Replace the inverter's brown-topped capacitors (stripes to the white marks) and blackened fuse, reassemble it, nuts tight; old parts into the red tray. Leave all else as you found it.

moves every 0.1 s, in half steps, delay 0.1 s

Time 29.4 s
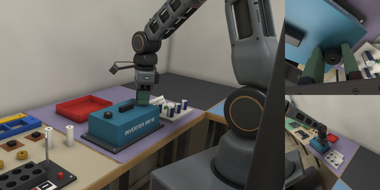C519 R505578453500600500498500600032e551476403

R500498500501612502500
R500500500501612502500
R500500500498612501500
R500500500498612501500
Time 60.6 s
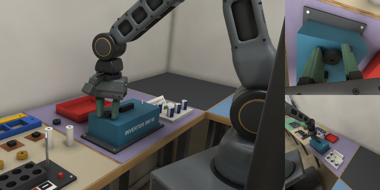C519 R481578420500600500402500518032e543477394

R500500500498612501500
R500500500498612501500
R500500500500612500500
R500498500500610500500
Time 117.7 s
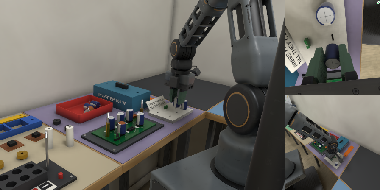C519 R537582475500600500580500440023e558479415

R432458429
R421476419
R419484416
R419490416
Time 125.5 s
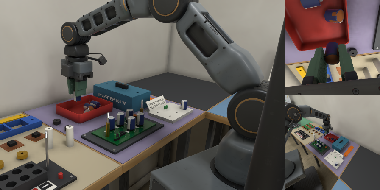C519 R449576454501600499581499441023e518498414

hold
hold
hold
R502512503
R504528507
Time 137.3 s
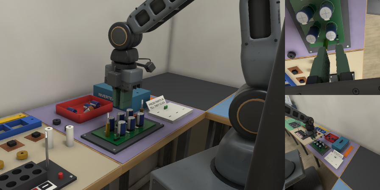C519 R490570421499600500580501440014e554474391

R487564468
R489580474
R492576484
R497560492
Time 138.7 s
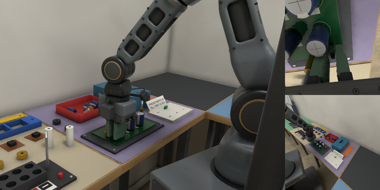C519 R488591415500600500580500440014e541478394

hold
hold
hold
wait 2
R500488500
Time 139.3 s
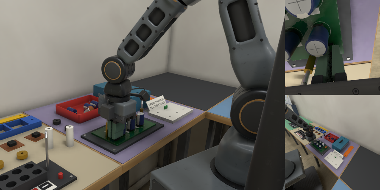C519 R488591415500600500580500440004e541478394

R500476500
R500458500
R498444501
R495424508
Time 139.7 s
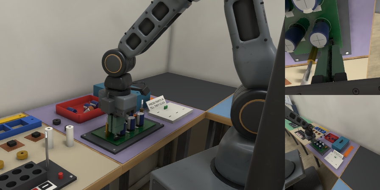C519 R488585415500600500580500440004e544477393

R487404517
R466410540
R443434564
R426472582501498497500
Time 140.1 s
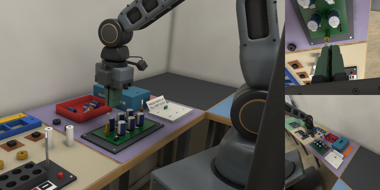C519 R482568420499600500580500440004e551474391

R420502588
R418526591
R420538590
R421544589501498502500
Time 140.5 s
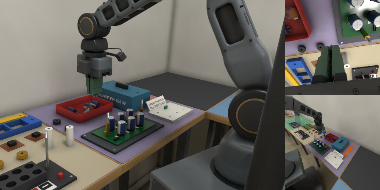C519 R468567436501600500580499441004e536481401

R424544585
R428544581
R437540570
R459536547
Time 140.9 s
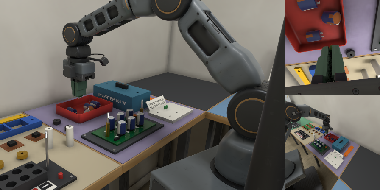C519 R450577455501600500581499441004e520496412

R478530525
R491516508
R497506502
hold
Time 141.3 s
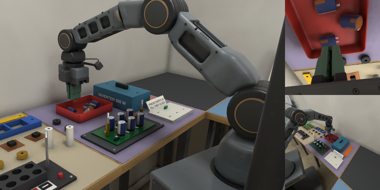C519 R446582460500600500581500441004e514505417

hold
R502490515
R504478537
R509468563
R510468576
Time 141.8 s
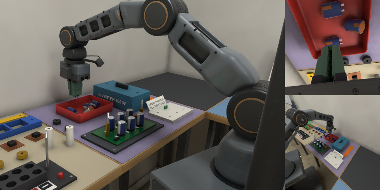C519 R446579465500600500581500441004e514506419

R507504564
R503548543
R501576521
R500578507
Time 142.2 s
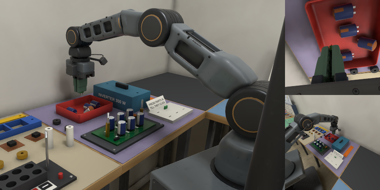C519 R447582477500600500581500441004e513514426

R500562500
R500542500500500500510
R500518500
hold
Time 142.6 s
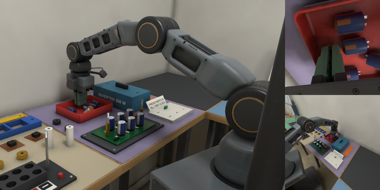C519 R447594477500600500581500441004e511518427

hold
hold
hold
hold
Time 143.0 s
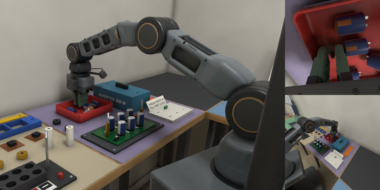C519 R447594477500600500581500441014e511519427

hold
hold
R500484500
R500464500
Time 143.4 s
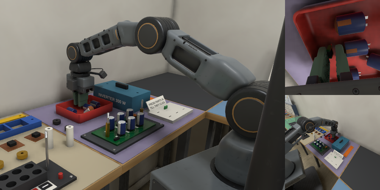C519 R447594477500600500581500441014e511519427

R502444499
R512438500
R542450502
R575472507
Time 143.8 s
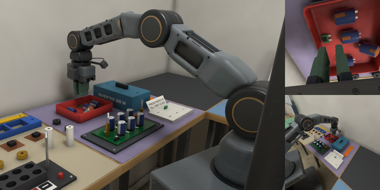C519 R449583477500600500581500441014e513514426

R601486510
R612492510
R617496510
R620496510
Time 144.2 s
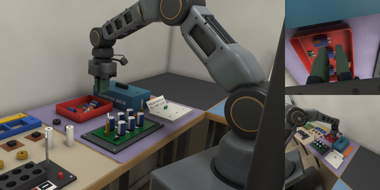C519 R470580479500600500581500441014e525499424

R617494510
R617494510
R618496511
R618496511
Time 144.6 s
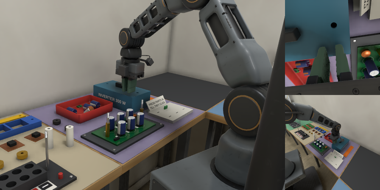C519 R492579481500600500581501441014e538489422

R618498511
R614502509
R600516508499502498500
R582528507
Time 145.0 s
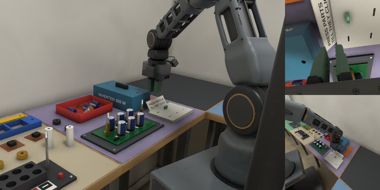C519 R519579484499600500581501441014e550483419

R551534506
R523528502
R506516501
hold
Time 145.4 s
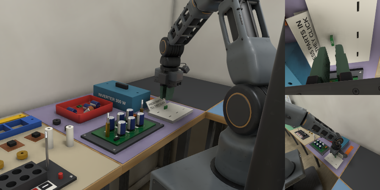C519 R529585485500600500580500441014e553483421

hold
hold
R498510501
R497522499
R497532499500502500500
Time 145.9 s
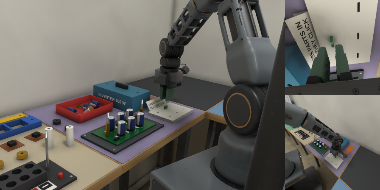C519 R529585485500600500580500441014e553484422

R500534500
R500530500
R500520500
hold
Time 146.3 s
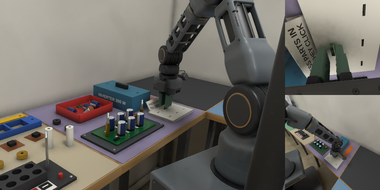C519 R528592485500600500580500440014e552486425

hold
R500500500500500500486
R500500500
hold
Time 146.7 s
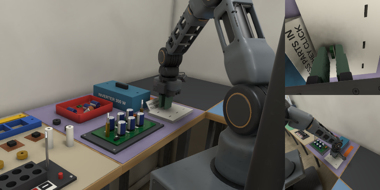C519 R528593485500600500580500440014e551486426

hold
hold
hold
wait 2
R500482500
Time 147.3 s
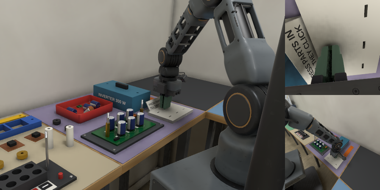C519 R528593485500600500580500440004e551486426

R498464497
R486438478
R474426455
R459428431
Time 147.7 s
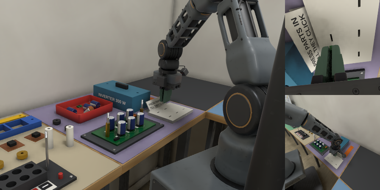C519 R527587483500600500580500440004e553483421

R451446415
R445460405
R443468401
R440472401
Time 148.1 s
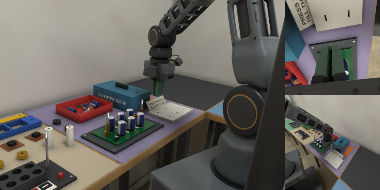C519 R516573464500600500580500440004e555477406

R440476401
R440480401
R441484398
R438492397
